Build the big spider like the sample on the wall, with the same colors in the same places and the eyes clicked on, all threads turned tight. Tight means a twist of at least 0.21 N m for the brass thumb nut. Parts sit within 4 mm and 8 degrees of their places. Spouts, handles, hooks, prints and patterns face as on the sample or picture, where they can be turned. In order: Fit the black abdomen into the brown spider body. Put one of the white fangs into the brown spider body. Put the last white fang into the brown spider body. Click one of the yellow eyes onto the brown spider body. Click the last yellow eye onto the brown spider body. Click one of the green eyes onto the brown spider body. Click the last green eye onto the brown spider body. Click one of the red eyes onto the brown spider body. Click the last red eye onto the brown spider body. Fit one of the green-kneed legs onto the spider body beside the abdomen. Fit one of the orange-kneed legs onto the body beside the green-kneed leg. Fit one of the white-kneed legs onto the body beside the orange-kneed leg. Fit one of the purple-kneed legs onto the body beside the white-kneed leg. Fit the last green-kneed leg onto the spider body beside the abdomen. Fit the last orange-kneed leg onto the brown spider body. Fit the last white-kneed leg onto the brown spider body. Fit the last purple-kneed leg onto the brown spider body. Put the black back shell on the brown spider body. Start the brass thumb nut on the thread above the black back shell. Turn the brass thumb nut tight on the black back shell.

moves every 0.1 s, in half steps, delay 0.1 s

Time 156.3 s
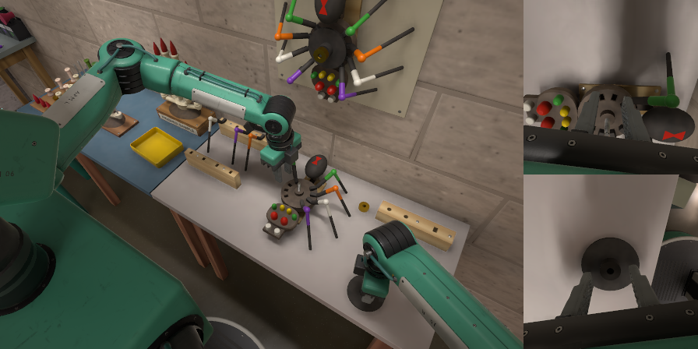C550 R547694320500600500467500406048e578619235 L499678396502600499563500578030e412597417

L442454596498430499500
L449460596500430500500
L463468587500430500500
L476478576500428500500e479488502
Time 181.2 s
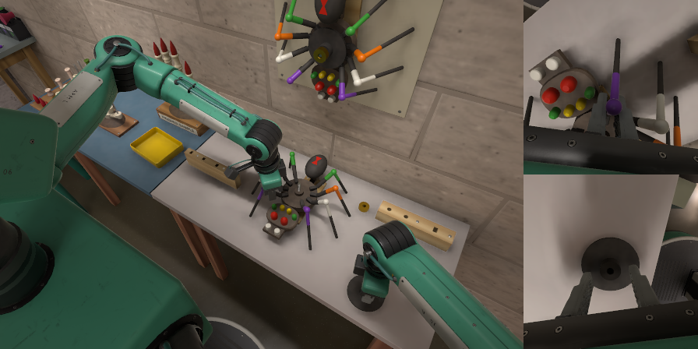C550 R547694320500600500467500406048e578619235 L492683382503600501477500597011e410596418

R498524499 L497470500
R498520499 L497456500
R498512499501500498460 L494446498
R497504500501500498460 L482442497
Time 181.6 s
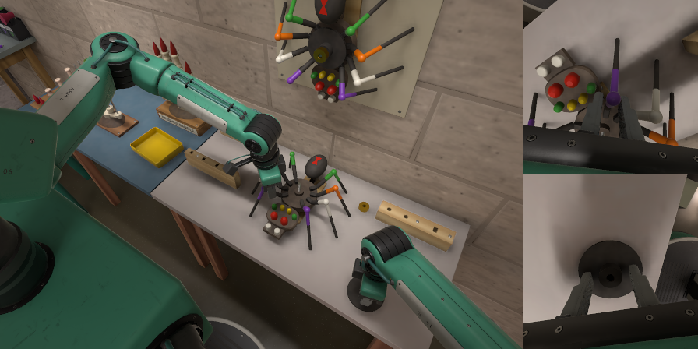C550 R547699320500600500467500406048e578621236 L492678382503600501477500597021e409593418

R497496500500500500462 L466444500500500500519e468466504
R497484500 L441458514e444468509
R496468502 L418472532
R487444515 L400484547500500503500
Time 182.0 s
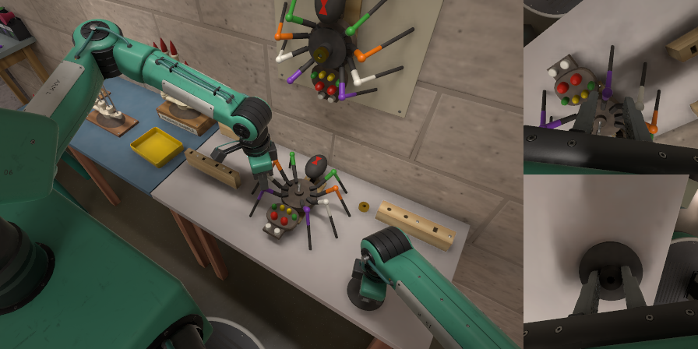C550 R547699320500600500467500406028e578621236 L485667383503600501477500597040e401586419

R477426535 L393488554
R464420561 L393488557e386498505
R452420581 L397490555499500502500e389496497
R446418589 L410492547e404504493
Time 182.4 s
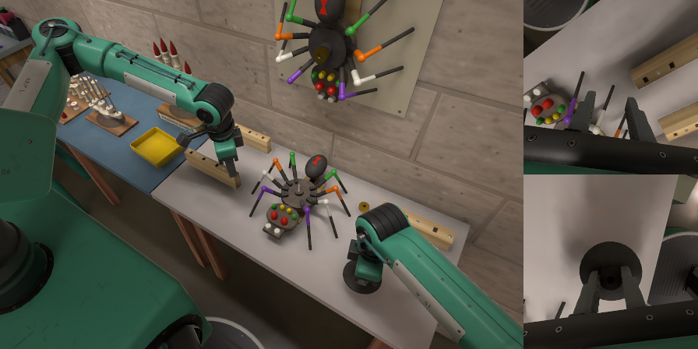C550 R542685328500600500467500406027e579618243 L463664394502600501477500597040e377585422

R445420591 L427492537500500503500
R446428594e491476623 L448494525500500503500
R445440598 L470496515
R443458607 L485498507
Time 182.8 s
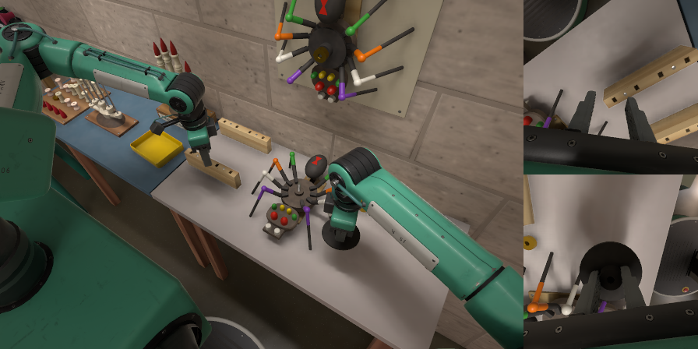C550 R531669347500600500467500406027e579615267 L448663402501600500478500597040e359585420

R441478610
R441498610
R444512610
R454528592
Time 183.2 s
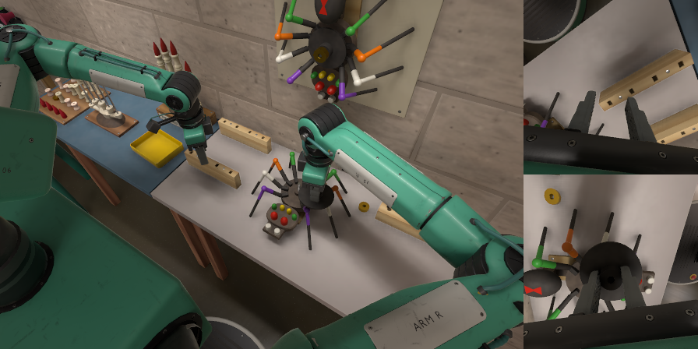C550 R519664371500600499467499406027e571613295 L446663403500600500477500597040e357586420

R466536569
R481538538
R494530513
R500516500
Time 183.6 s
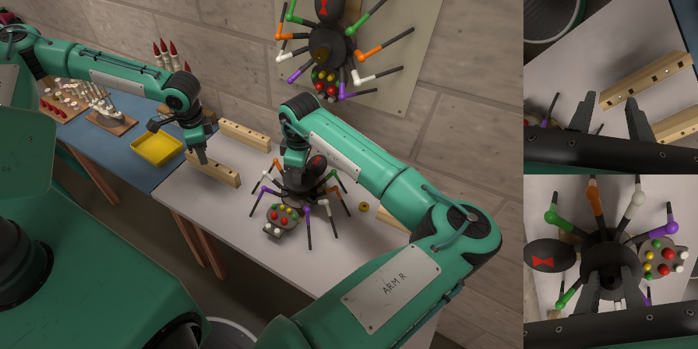C550 R511670387500600499467500406027e563617309 L446663403500600500477500597040e357586420

R502504497
hold
hold
hold
hold
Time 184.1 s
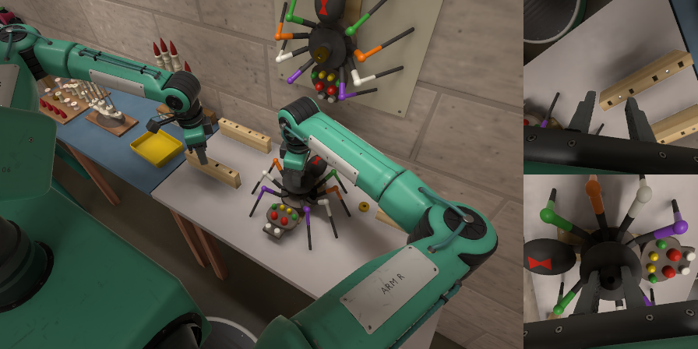C550 R511673387500600500467500406027e563618309 L446663403500600500477500597040e357586420

L502498497
R502500497
hold
hold
hold
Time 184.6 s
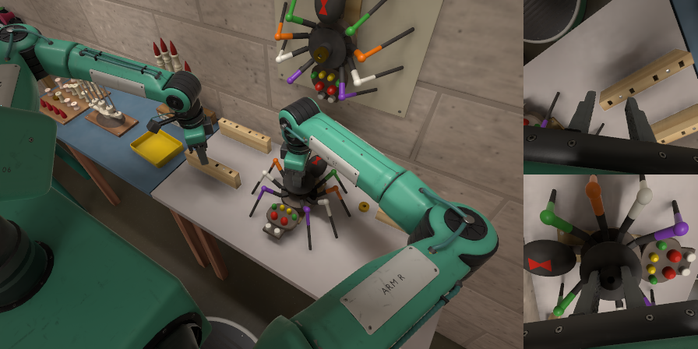C550 R511673387500600500467500406027e563618309 L446663403500600500477500597040e357586420

R500496497503500500500
R500494497506500502500
R498496499508500503500
R498504499
R500510497
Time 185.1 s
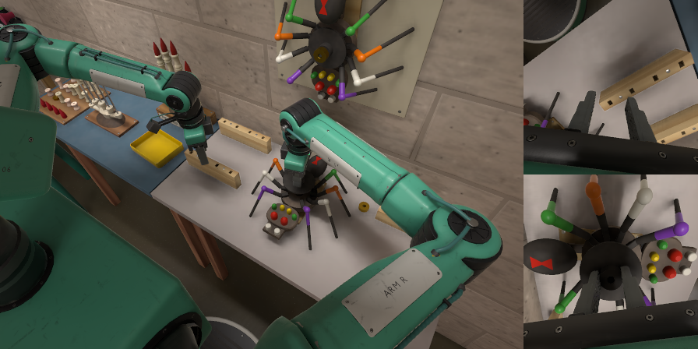C550 R511672387499600504467503406027e564618308 L446663403500600500477500597040e357586420

R500512497
R500510497
R498510499
R498510499
